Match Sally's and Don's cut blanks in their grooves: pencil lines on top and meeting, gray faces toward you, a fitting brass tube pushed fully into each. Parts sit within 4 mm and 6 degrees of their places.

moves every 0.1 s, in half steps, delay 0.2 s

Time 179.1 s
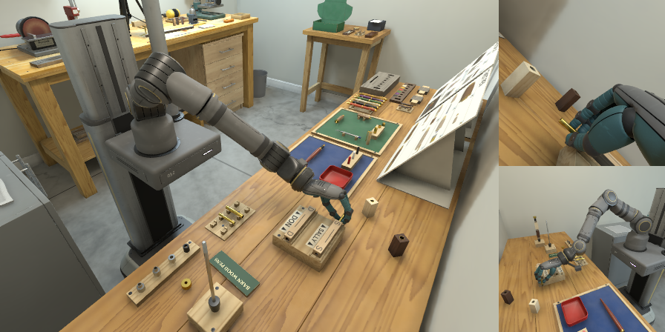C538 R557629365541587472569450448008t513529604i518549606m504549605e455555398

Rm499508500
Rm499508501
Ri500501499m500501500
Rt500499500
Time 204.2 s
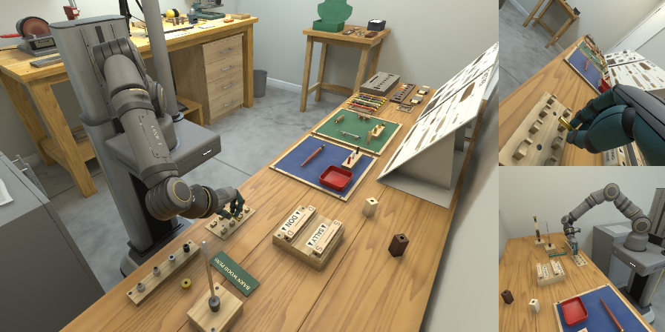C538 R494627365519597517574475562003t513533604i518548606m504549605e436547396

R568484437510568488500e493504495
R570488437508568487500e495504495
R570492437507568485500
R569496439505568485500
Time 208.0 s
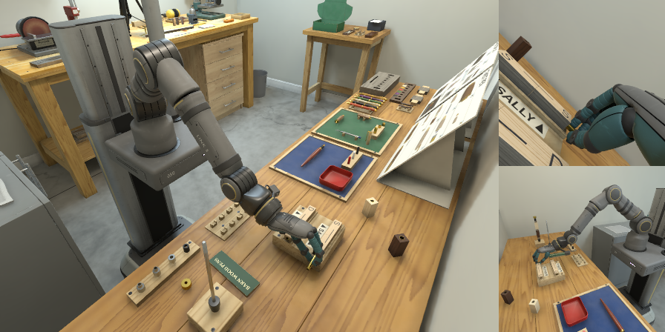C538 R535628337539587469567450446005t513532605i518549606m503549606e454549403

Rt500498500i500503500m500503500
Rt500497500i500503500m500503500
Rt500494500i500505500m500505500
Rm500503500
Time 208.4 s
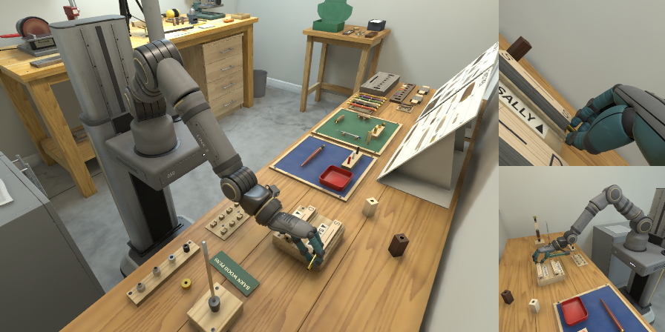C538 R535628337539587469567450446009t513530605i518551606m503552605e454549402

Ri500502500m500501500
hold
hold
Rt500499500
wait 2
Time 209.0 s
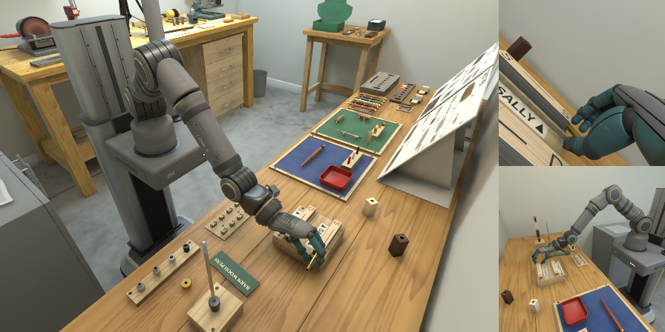C538 R535628337539587469567450446017t512524605i518555606m503554605e454549402

R486500485
R475500469
R467500458
R471500458
R484498465507496497500
R499496473513490496500
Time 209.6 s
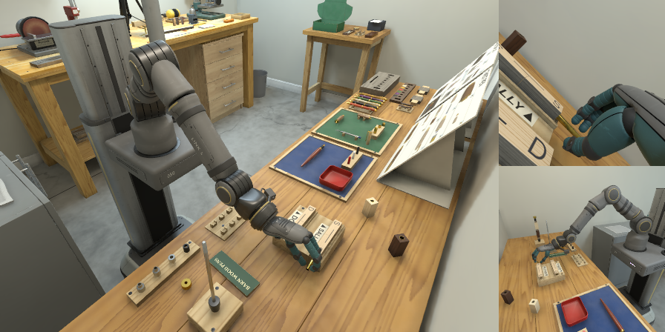C538 R531629331539587469567450446018t512524605i518555606m503554605e451550399

R508496477517486493500
R510494479517488493500
R510494490
R512494502507496497500
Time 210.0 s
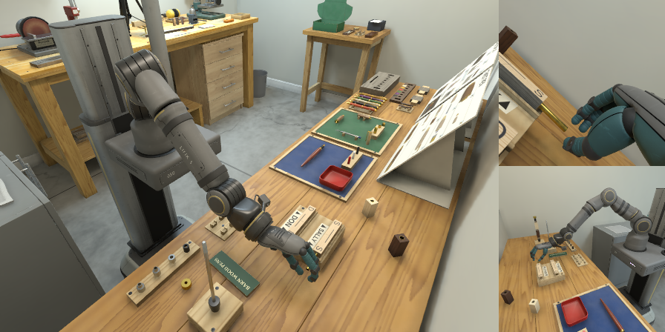C538 R531628327544588479569453446018t512524605i518555606m503554605e443556392

R515496517
R515496519
R516494523
R516492523
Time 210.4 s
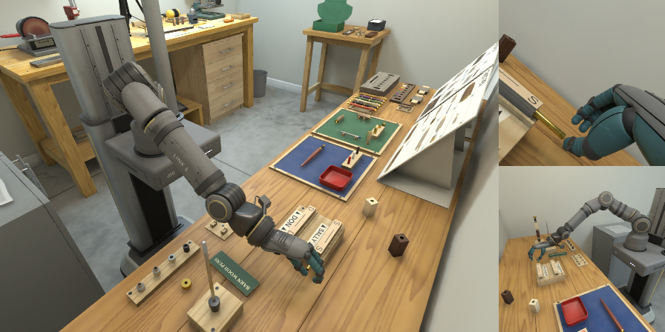C538 R533628328545588482570453445018t512524605i518555606m503554605e442557391

R518490525
R518492523
R517494521
R515496519
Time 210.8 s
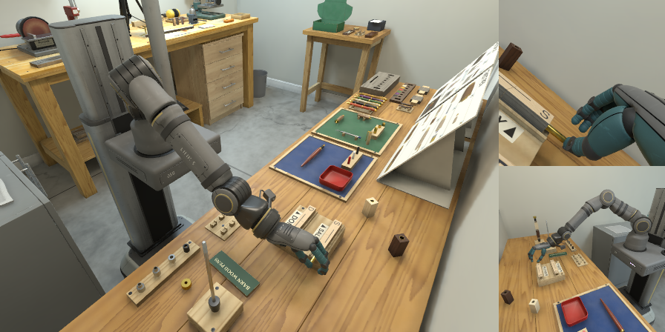C538 R536626332545587482570453446018t512524605i518555606m503554605e445554394

R511498516
R510498514
hold
hold
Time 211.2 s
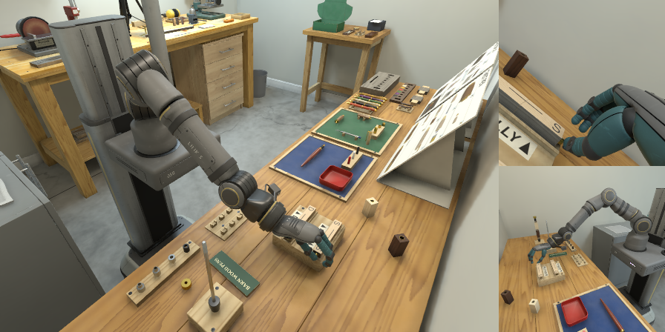C538 R539626336545587482570453446018t512524605i518555606m503554605e447553396

R500500500
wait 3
R491488492t500498500i499501500m500502500
R482474487t500493500i499507500m500507500
R469452491500498498500t500488500i500512500m500513500
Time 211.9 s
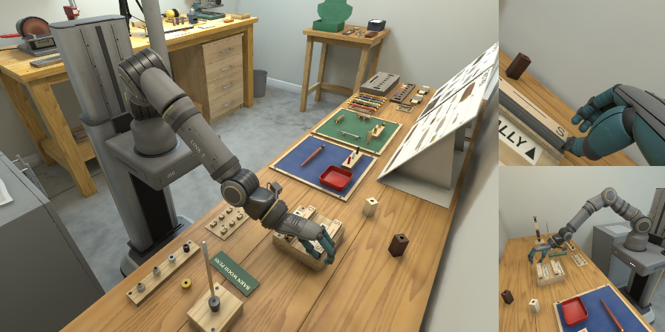C538 R540626336545588482570453446018t512524605i518555606m503554605e448552396

R457442501500492498500t500484500i500516500m500516500
R439446514503484494500t500482500i500517500m500517500e386494476
R425458522503478492500t500481499i500518499m500517499e349528458
R428464518504478490500t501482498i500516498m500518499e354540463
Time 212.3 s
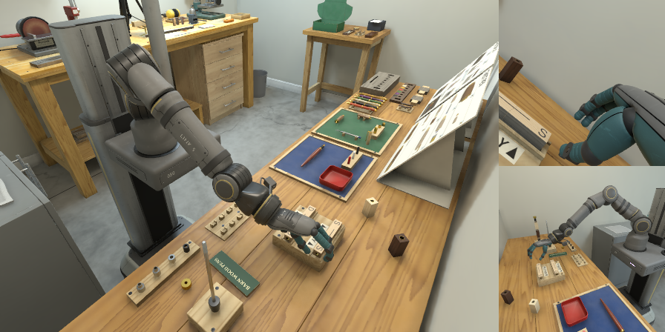C538 R533617336547587485571453448051t512508605i518572606m503572606e436549394

R437466511502480490500i500511498e403518487
R447474511501482492500t500493499i500506499m500507500
R449484515503482494500
R440482520505478495500
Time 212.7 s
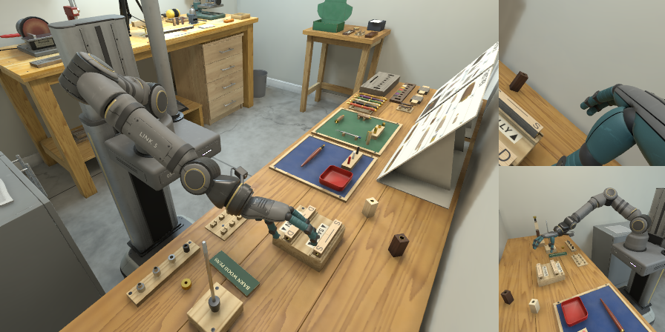C538 R521611339553585492574449456081t513490603i518589604m503589605e417552391

R434480519505478493500
R440482516505480493500
R458488511505486495500
R477494506
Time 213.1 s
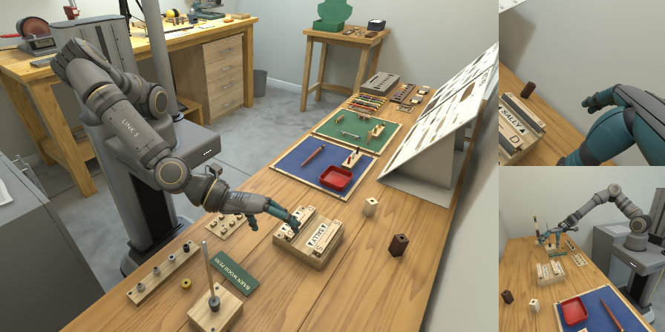C538 R511608343556583500577447464081t513489603i518589604m503590605e415546397

R489498502502496500500
hold
hold
hold
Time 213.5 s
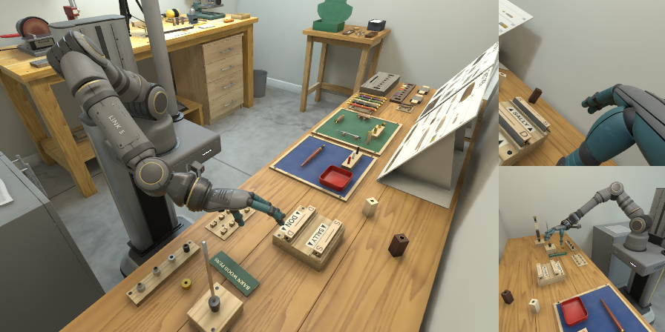C538 R508607344557582504578447466081t513489603i518589604m503590605e414545398

hold
hold
hold
hold
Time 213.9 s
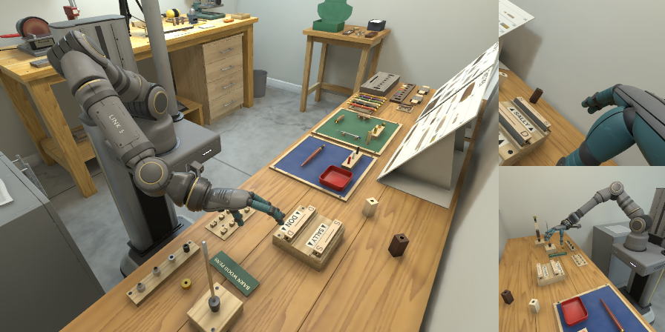C538 R508607344557582504578447467081t513489603i518589604m503590605e414545398

hold
hold
hold
hold
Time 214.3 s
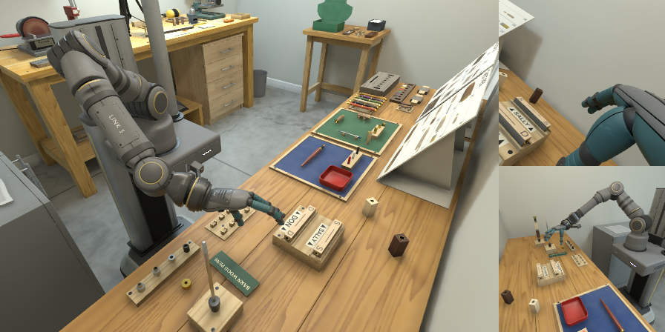C538 R508607344557582504578447467081t513489603i518589604m503590605e414545398

done
